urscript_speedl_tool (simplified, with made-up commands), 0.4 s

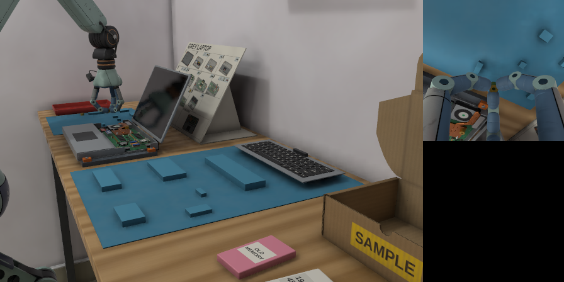R -352 303 1400, 0 100 0, 90 0 43, 10, tips 0 -13 132, 12 6 132, -11 6 132. Base. Camera 345, 0 28 96, 100 2 0

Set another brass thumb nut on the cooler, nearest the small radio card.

speedl(in_tool([-0.228, 0.011, -0.021, 0.00, 0.00, 0.00]), a=5)
rq_move(255)
set_thumb([0.000, 0.000, 0.000])
set_index([0.000, 0.000, 0.000])
set_middle([0.000, 0.000, 0.000])
set_base([0.000, 0.000, 0.000])
